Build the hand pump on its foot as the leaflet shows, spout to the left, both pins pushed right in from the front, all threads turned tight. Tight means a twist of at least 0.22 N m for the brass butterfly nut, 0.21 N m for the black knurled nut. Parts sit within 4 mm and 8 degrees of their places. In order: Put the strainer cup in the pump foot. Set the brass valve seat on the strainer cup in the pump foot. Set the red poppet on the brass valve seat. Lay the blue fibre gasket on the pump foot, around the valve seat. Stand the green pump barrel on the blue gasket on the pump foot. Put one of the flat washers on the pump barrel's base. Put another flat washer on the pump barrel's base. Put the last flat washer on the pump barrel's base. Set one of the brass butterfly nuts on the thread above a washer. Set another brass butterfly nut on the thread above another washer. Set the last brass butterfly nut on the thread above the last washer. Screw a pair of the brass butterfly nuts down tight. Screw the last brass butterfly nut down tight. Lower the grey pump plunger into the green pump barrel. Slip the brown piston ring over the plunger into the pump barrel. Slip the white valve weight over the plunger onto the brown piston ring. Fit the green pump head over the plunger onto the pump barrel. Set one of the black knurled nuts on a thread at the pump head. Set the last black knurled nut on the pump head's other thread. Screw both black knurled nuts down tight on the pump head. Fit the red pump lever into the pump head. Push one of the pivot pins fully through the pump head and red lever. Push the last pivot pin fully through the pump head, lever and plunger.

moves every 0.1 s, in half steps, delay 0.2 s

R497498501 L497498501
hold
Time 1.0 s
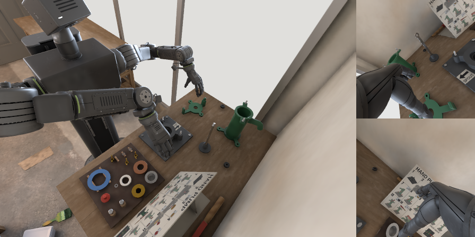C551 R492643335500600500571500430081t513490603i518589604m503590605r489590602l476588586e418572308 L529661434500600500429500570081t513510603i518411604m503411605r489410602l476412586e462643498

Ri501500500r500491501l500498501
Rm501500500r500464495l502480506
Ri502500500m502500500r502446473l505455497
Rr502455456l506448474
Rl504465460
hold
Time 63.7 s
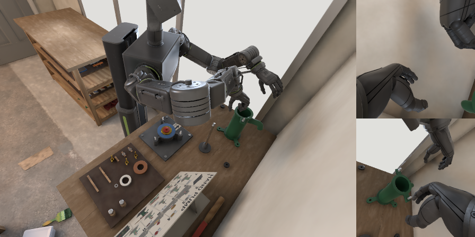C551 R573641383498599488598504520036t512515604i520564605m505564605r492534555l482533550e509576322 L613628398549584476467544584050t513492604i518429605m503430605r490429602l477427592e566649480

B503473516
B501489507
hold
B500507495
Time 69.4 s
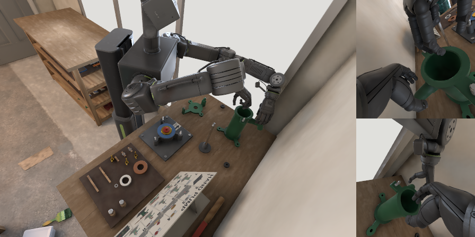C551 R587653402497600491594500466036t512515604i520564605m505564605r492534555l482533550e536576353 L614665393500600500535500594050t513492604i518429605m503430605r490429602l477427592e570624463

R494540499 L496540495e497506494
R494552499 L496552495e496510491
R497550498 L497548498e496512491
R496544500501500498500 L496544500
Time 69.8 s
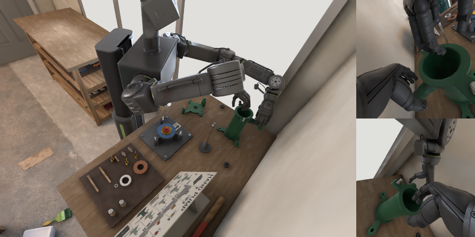C551 R587657402497600491594500466036t512515604i520564605m505564605r492534555l482533550e536577353 L614669393500600500535500594050t513492604i518429605m503430605r490429602l477427592e570625463

R496540500 L496540500
R496526500 L497526501
R498514499
hold
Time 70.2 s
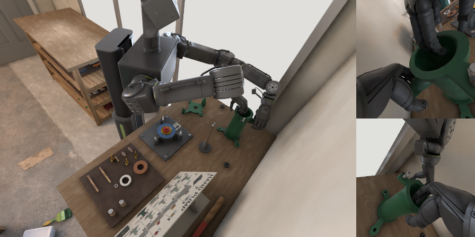C551 R586665402497600491594500466036t512515604i520564605m505564605r492534555l482533550e539581354 L614677392500600500535500594050t513492604i518429605m503430605r490429602l477427592e569627462

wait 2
Rt500503500i500497500m500497500 Lt500497500i500503500m500503500r500503500l500503500
Rt500505500i500495500m500495500 Lt500494500i500505500m500505500r500505500l500506500
Rt500505500m500495500 Lm500505500r500505500
Rt500504500i500495500m500495500 Lt500495500i500505500m500505500r500505500l500505500
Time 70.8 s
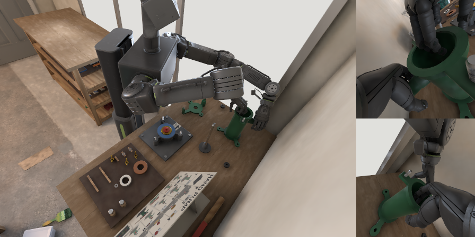C551 R587666402497600492594500466035t512515604i520563605m505563605r492534555l482533550e539583354 L614678392500600500535500594049t513491604i518430605m503430605r490429602l477428592e569628462

Rt500504500i500495500m500495500 Lt500496500i500505500m500505500r500505500l500505500
Ri500495500m500495500 Lt500496500i500505500m500505500r500505500l500506500
Rt500504500i500495500m500495500 Li500505500m500505500r500505500l500505500
Rt500504500i500495500m500495500 Lt500496500i500505500m500505500r500505500l500505500
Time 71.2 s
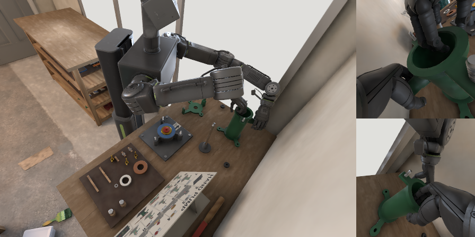C551 R587666402497600492594500466025t512520604i520558605m505558605r492534555l482533550e539583354 L614678392500600500535500594038t513486604i518435605m503436605r490435602l477434592e569628462

Rt500504500i500495500m500495500 Lt500496500i500505500m500505500r500505500l500505500
Rt500504500i500495500m500495500 Lt500496500i500505500m500505500r500505500l500505500
Rt500504500i500495500m500495500 Lt500496500i500506500m500505500r500505500l500505500
Rt500504500i500495500m500495500 Lt500496500i500506500m500505500r500503500l500499500
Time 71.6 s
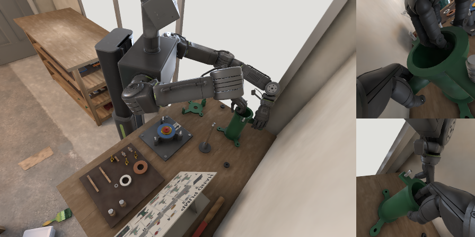C551 R587666402497600492594500466013t512525604i520551605m505551605r492534555l482533550e539583354 L614678392500600500535500594026t513481604i518442605m504442605r490442602l477441592e569628462

Rt500504500i500494500m500499500 Lt500496500i500506500m500505500r500500499l500499500
Rt501506498i499496498m500496498 Lt500496500i500506500m500505500r500499500
Rt503522491i497489495m499489494r500500498l500501499 Lt500496500i500506500m500505500
Rt505534481i496482490m499482489l501500498 Lt499495500i500501499m500505500
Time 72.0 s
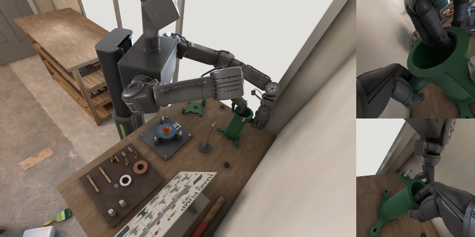C551 R587666402497600492594500466007t512528605i520547606m505547606r492534555l482533550e539583354 L614678392500600500535500594015t513477604i518449606m504448605r490444603l477442592e569628462

Rt505536477i496480488m498480487r500500497 Lt499500500i500501499m500505500
Rt505535478i496480489l501500498 Lm500505500
Rt503531482i497481490m499482489r500500498l500500498 Lt501491497i500509498m500502498r500502499l500501500
Rt501523489i498486494m499486493r500500498l500500498 Lt503475490i499517494m500505496r500504499
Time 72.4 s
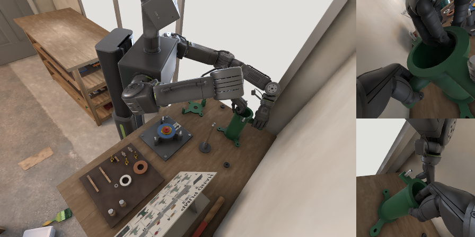C551 R587666402498600491594499466001t514532603i518545605m505546605r492534553l483533548e539583354 L614678392500600500535500594010t513474605i518449606m503453606r490443603l477442592e569628462

Rr500500498l500500498 Lt505463480i498523490m501509494r500506498l500502500
Rr500500498 Lt505463478i498523488m501510494r500506498l500503500
Rt501529485i493485493m500485492r500500498l500501498 Lt505465480r501506498
Rt502533481i492484492m500484491r499500498 Lt504467481i498522489m499507496l501504499
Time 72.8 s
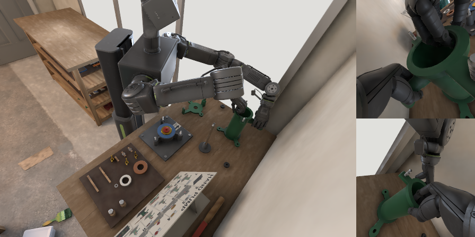C551 R587666402498600491594499466002t515531604i523545605m504546605r492534551l482533546e539583355 L614678392500600500535500594004t513470603i518452605m504456604r489445602l477442592e569628462

Rt503536478i493482490m500482489 Li498520491l501505499
Rt502529484i496484492m499485491r500501498l500501499
Rt501524488i497486493m498487493l500501499
Rr500501499
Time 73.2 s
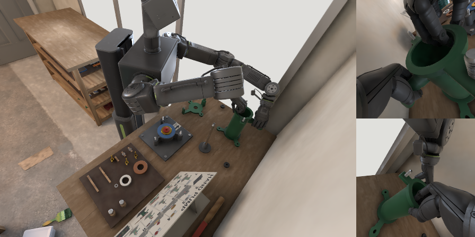C551 R587666402498600491594499466001t514532603i520545605m506545605r492534549l482534544e539583355 L614679393500600500535500594001t514469603i518453604m504457603r490445602l476443592e569628462

Rr500501499l500501499
R496486500t501531483i493484492m497486492 L496484495
R496470500t501534480i492483491m496485491r500501500 L496468495
R496454500t502536479i492481490m496483490r499501500 L496450495i498521490l502504499
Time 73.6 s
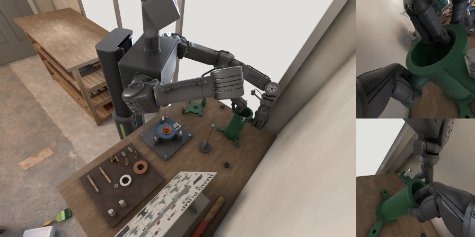C551 R587666402498600491594499465001t515531603i524544605m508545605r492535547l482535543e539583355 L614679393499600500535500594001t514469602i518453605m502457603r490445602l476443592e569628462

R494438499t503534479i494480489m498482488e485470489 L495432497499498497500
R490434501e486472492 L491436499
R491450504e491484495 L491444499
Re498496496 L493462500e502482492
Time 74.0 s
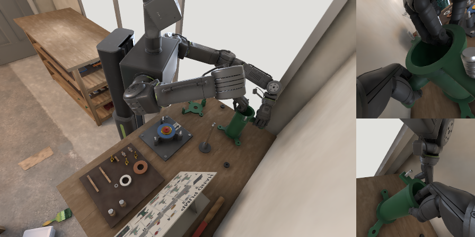C551 R587662402498600491594499465001t514532603i520545605m506546605r491536547l482535543e538580353 L615675392499600500535500594002t513469603i517452605m502457604r490445602l476443591e569626463

Lt504468482m502507496r500506498l502503500e502488492
hold
hold
Lt505466480r500505499l500502500
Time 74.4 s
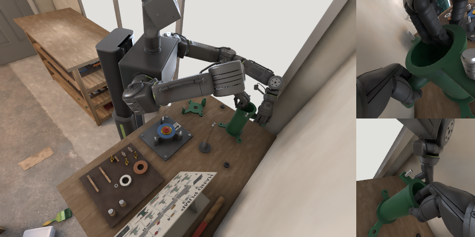C551 R587657402498600491594498466001t514532603i520546605m506546605r491536547l482535543e536577353 L614669393500600500535500594002t513469603i517453605m502457604r490445602l476443591e570624464

R491480499e499490497 L492474498e501482491
R493466500e501476498 L494460499e502466489
R494448499e499458497 L494442499e502448489
R493432500e500448496 L494426499e501440491
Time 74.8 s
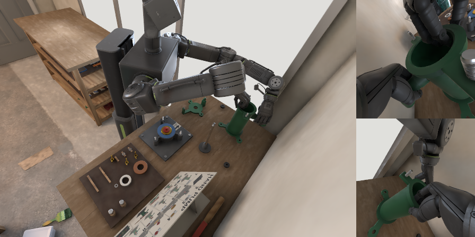C551 R587657402498600491594498466001t514532603i520546605m506545605r491536547l482535543e536577353 L614669393500600500535500594002t513469603i517452605m504457604r490445602l476442592e570623464

R493424500e499442495 L493418500e501436491
R493424500e499444495 L493420500e502436489
R493434500e500448496 L493428500e502440489
R494440499e502452497 L494434499e500442488
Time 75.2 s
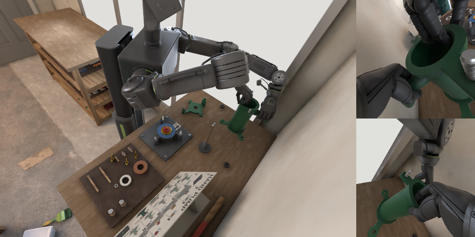C551 R587648402498600491594498466001t514532603i520546605m506545605r491536547l482535543e536568353 L614660392500600500535500594002t513469603i517453605m504457604r490445603l476442592e570615464

R494448499t502533480e504454498 L494442499e500446488
R494460499e505464499 L494456499e500458488
R493476500e506486501
Re505500499
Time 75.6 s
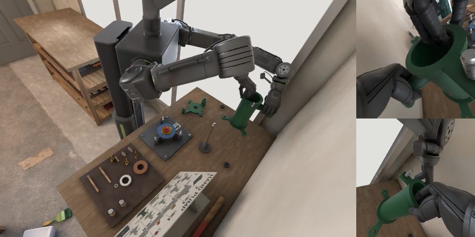C551 R587638402498600491594498466001t514532603i520546605m506545605r491536547l482535543e536559353 L614651392500600500535500594002t513469603i517452605m504457604r490445602l476442592e570605464

hold
hold
hold
hold
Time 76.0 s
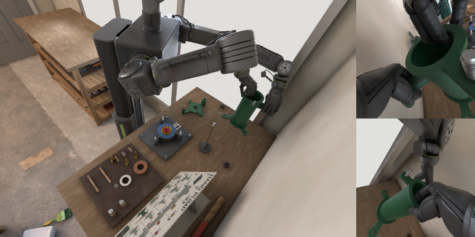C551 R587637402498600491594499466001t514532603i520546605m506545605r491536547l482535543e536557353 L614649392500600500535500594002t513469603i517452605m504457604r490445603l476442592e570603464

B497499500
B489497502
B477494504
B465490506
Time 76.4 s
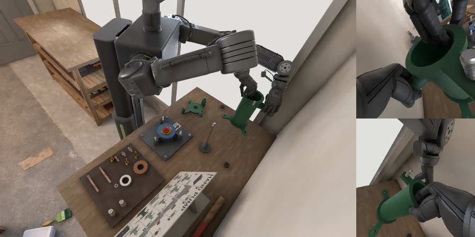C551 R587637402498600491594499466001t514532603i520546605m506545605r491536547l482535543e536557353 L614649392500600500535501594002t513469603i517452605m504457604r490445603l476442592e569603464

B455487508
B447484509
B441483510
B437482511
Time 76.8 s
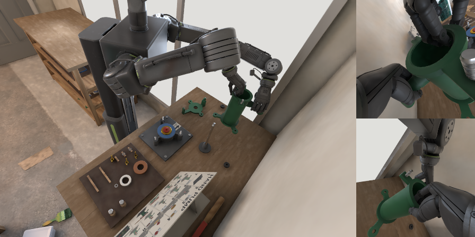C551 R574637404498600491594499467001t514532603i520546605m506546605r491536547l482535543e523556353 L601649394500600500533501594002t513469603i517452605m504457604r490445603l476442592e555603466

B436481511
B436481511
B438481511
B442483511
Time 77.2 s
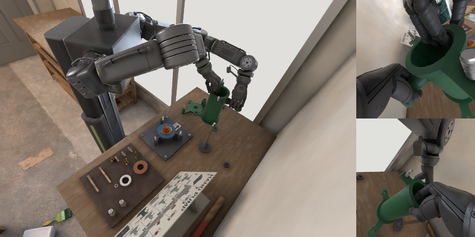C551 R543637406499600491595498470001t514532603i520546605m506546605r491536547l482535543e499557354 L571649397500600500530501595002t513469603i517452605m504457604r490445603l476442592e527603467

B449485509
B457488507
Li499522489r500506498l501503500 B467490506
Rt502532481 B478494504
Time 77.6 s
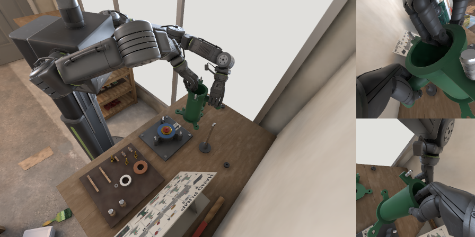C551 R519636407499600491596498473001t514532603i520545605m506545605r491536547l482535543e475557354 L546649399500600500527500596002t513469603i517452605m504457604r490445603l476442592e500603467

B490497502
hold
hold
hold
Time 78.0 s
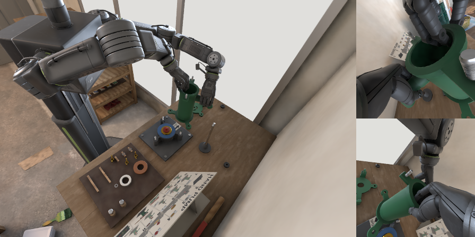C551 R511636407499600491597498474001t514532603i520545605m506545605r491536547l482535543e465557353 L539649399500600500526500597001t513469603i517453604m504457604r490445603l476442592e488603466

hold
hold
hold
hold
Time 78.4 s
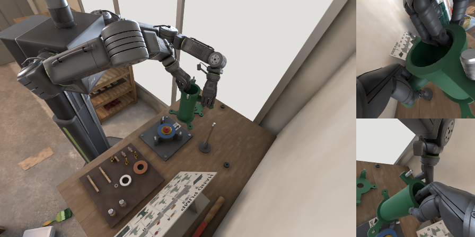C551 R512637407499600491597499474001t514532603i520545605m506545605r491536547l482535543e466557353 L540649400500600500526500597001t513469603i517453604m504457604r490445602l476442592e489603467

hold
R488490493500492500500 L488486500500492500500
R477488484500482500500 L478484501500482500500
R466486478500474500500 L470484504501474498500
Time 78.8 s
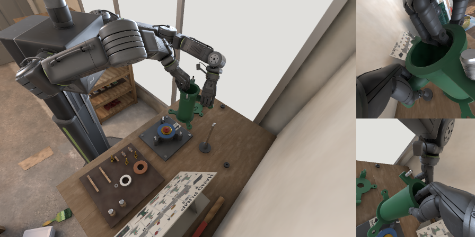C551 R512637407499600491597498474001t514532603i520545605m506545605r491536547l482535543e466557353 L539649400500600500526500597001t513469603i517453604m504457604r490445602l476442592e489603467

R462488474502470501500 L466482503501470498500
R461488471501468503500e491506435 L466484503501468498500
R465490468501466503500e494518427 L466484503498466499500
R467490469501466503500e491520428 L466484503498466499500
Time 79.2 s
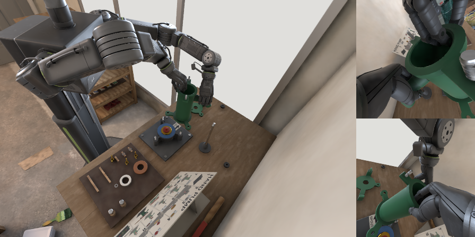C551 R507636403502600491599497488000t514532603i520545605m506545605r491536547l482535543e464555348 L536649400500600500512500599001t513469603i517453604m504457604r490445602l476442592e488603474

R467492469501466503500e486510436 L466484503498466499500
R466490471501468503500e481504445 L463484504500466500500
R466490471499468502500e478500446 L463484504500466500500
R468490472499468502500e477504448 L461484503500466500500
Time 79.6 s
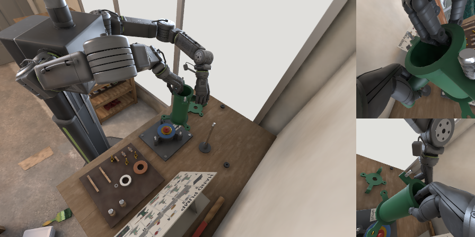C551 R503636398503600492600497508000t514532603i520545605m506545605r491536547l482535543e462557336 L531649401500600500493500600001t513469602i517453604m504457604r489445602l476442592e486602483

R470490471499466502500e474502446 L463484504500466500500
R471492470501466503500t501532482e471502446 L461484503500466500500
R473492471501466503500e471504451 L461484503500466500500
R472492472499468502500e470502453 L460484502500466500500
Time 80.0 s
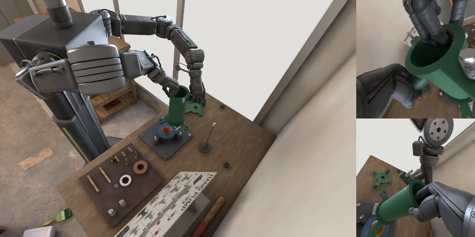C551 R498636394505600492596497527000t513532603i520545605m506545605r491536547l482535543e458557326 L526648402500600500473500596001t513469602i517453604m504457604r489445602l476442592e484600489

R471490474499468502500e469500454 L460484502501468498500
R472490472499466502500e467500458 L460484502501468498500
R474492473499466502500e467498460 L460484502500466500500
R476492474499466502500e467498465 L460484502500466500500
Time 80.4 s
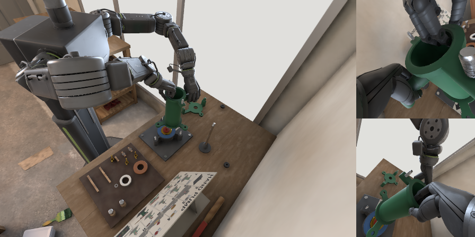C551 R495635389507600493589497545001t513532603i520545605m506545605r491536547l482535543e453558317 L520648402500600500456500590001t513469602i517453604m504457604r489445602l476442592e483598493

R476492474498468503500e468506463 L458486501500466500500
R475492476498468503500e470518460 L458486501500466500500
R476496477499468502500e473528459 L458490501500468500500
R479512481499472502500e485538466 L463506500500472500500
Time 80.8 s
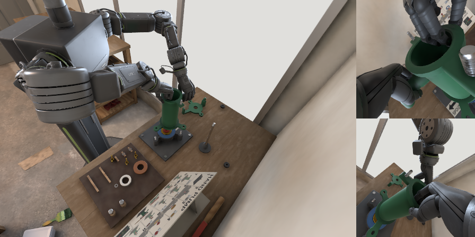C551 R492635385508600495579497561001t513532603i520545605m506545605r491536547l482535543e447558310 L514648403500600500439500579001t513469602i517453604m504457604r489445602l476443592e482597495

R483526486499478502500e496538479 L469522501500480500500
R486526492e504526493 L481520501500488500500
Re508510502
hold
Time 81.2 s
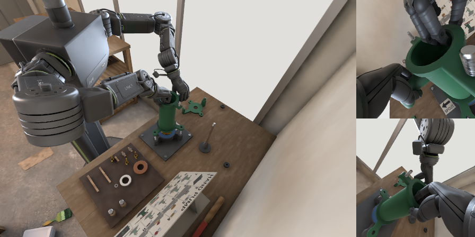C551 R489639381509600496569497573001t513532603i520545605m506545605r491536547l482535543e443565302 L508651402500600500428500569001t513469602i517453604m504457604r489445602l476443592e482599494

hold
R492492502
hold
R495498501 L497492501
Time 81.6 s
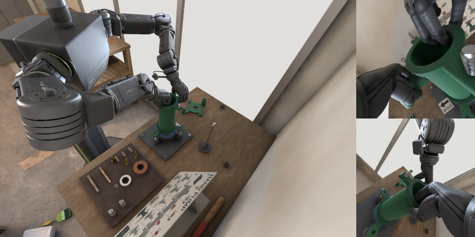C551 R489640381509600497568497574001t513532603i520545605m506545605r491536547l482535543e443567301 L508652403500600499427500568001t514469602i517453604m504457604r489445602l476443592e482600494

R498506503499504502500 L502502501501502498500
R497510505 L502506501501504498500
hold
R494502503497502501500 L497498501500502500500
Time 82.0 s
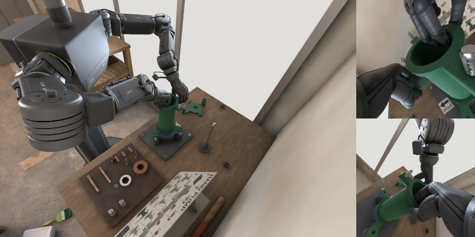C551 R489642381508600497568497573001t513532603i520545605m506545605r491536547l482535543e444568302 L508654402500600500428500569001t514469602i517453604m504457604r489445602l476443592e482601494

R492506502 L495500501
R493514500 L495508501
R495518501 L495512501
R495520501 L497514501
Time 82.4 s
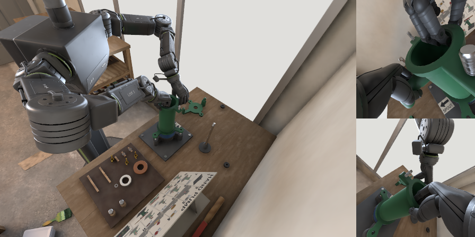C551 R489643382508600497569497572001t513532603i520545605m506545605r491536547l482535543e445570302 L509656402500600500429500570001t514469602i517453604m504457604r489445602l476443592e482602494

R495518501 L497514501
R493518500 L495514501
R493518500 L495514501e500510496
R493514500e513508510 L495508501e504506493
